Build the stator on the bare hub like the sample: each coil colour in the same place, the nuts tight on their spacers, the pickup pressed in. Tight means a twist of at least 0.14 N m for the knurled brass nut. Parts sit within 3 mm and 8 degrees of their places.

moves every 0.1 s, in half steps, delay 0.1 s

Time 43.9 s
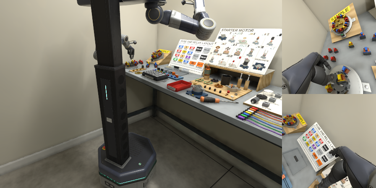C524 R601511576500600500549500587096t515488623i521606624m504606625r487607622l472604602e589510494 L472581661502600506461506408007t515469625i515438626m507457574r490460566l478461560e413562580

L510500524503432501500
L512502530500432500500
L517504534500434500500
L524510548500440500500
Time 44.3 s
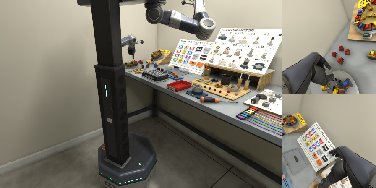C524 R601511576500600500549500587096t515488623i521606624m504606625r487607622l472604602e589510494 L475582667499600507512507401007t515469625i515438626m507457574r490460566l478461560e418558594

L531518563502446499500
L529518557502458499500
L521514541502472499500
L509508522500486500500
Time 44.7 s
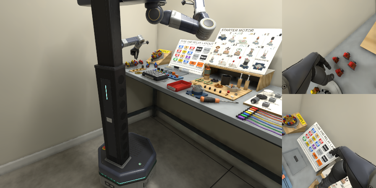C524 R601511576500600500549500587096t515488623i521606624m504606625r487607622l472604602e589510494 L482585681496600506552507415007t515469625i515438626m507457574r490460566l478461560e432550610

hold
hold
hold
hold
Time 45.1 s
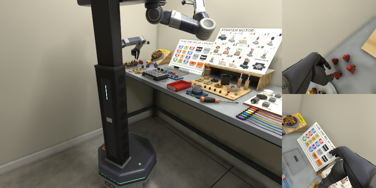C524 R601511576500600500549500587096t515488623i521606624m504606625r487607622l472604602e589510494 L483586683496600506555507417007t515469625i515438626m507457574r490460566l478461560e436547612

hold
hold
L497502499
hold
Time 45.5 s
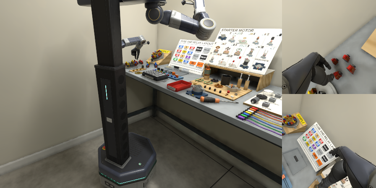C524 R601511576500600500549500587096t515488623i521606624m504606625r487607622l472604602e589510494 L483586683496600506555507417007t515469625i515438626m507457574r490460566l478461560e435547612

hold
L498512501
L498528501501498497500
L497532499
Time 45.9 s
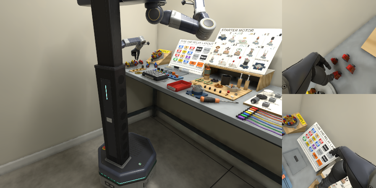C524 R601511576500600500549500587096t515488623i521606624m504606625r487607622l472604602e589510494 L483589683496600506555507417007t515469625i515438626m507457574r490460566l478461560e436547612

L497528499t500494500i500505500
L497518499i501506500
Lt500494500i501506500
Lt500494500i501506500
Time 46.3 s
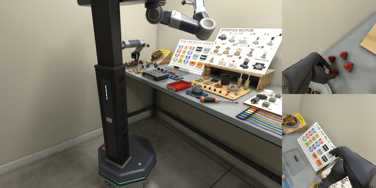C524 R601511576500600500549500587096t515488623i521606624m504606625r487607622l472604602e589510494 L483594683496600506556507417001t515465625i516441626m507457574r490460566l478461560e436548610

Lt500498499i500503499
Lt501494497i501507497m500500499r500500499l501500499
L496496497t501490496i501510496m500500497r500500497l501500497
L497482499i501509497e496492511
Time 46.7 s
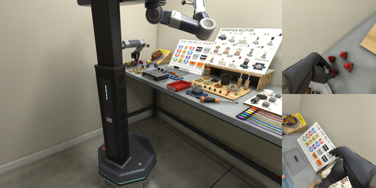C524 R601511576500600500549500587096t515488623i521606624m504606625r487607622l472604602e589510494 L483594683497600506556507417000t515464625i516444626m507457574r490460566l478461559e436548610

L497462499m500500497r500500497l501500497
L497430499500504500500m500500497r500500497l500500498
L496410497500510500500m500500497l500500498
L496430491500532500500m500500497r500500497l500500498
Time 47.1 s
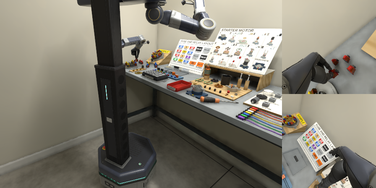C524 R601511576500600500549500587096t515488623i521606624m504606625r487607622l472604602e589510494 L483582683497600506554507416000t515463624i516444626m507456569r490460561l479460555e435547612

L495464485500554500500
L492486484500564500500m500500497r500499497l500499498e440522474
L493494486500568500500
L495498485500568500500m500500497l500499498
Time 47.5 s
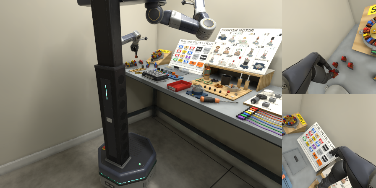C524 R601511576500600500549500587096t515488623i521606624m504606625r487607622l472604602e589510494 L482575680499600507516507402000t514463624i516444626m507456566r490460558l479460553e425550610

L496500484500568500500r499499498
L495500485500568500500
L495500485500568500500t502491498m500499498r500499499l500499499e457500486
L493498486500568500500e458492496
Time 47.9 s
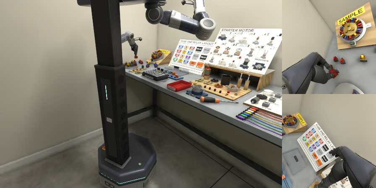C524 R601511576500600500549500587096t515488623i521606624m504606625r487607622l472604602e589510494 L482575677503600507465507407000t514463624i516444626m507456564r490459556l478459551e415553603

L493498486500568500500r500498499e462488504
L495500485500568500500e468482512
L495500485499568498500e471478519
L495498485499568498500e478474527
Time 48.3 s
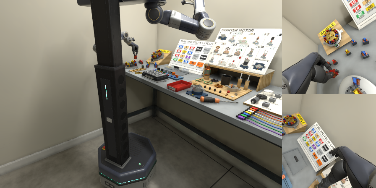C524 R601511576500600500549500587096t515488623i521606624m504606625r487607622l472604602e589510494 L481575674505600505423507437000t515463625i516444626m507455562r490457556l478458551e407551603

L496498484500568500500e487472533
L496498484500568500500e496468538
L496498484500568500500e503466541
L496498484500568500500e511464544
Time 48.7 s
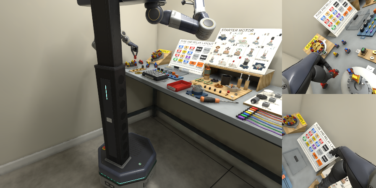C524 R601511576500600500549500587096t515488623i521606624m504606625r487607622l472604602e589510494 L480575671507600502403507477000t515463625i516444626m507455562r490457555l478458551e403545610

L496498484500568500500e519462547
L496498484499568498500
L496498484499568498500
L496498484500568500500
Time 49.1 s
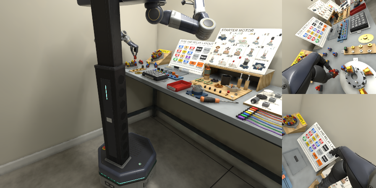C524 R601511576500600500549500587096t515488623i521606624m504606625r487607622l472604602e589510494 L480575667507600497407508535000t515463625i516444626m507455562r490457555l478458551e407537619

L495502485503566501500
L496514487502556499500
L496528488500546500500
L498536492500526500500
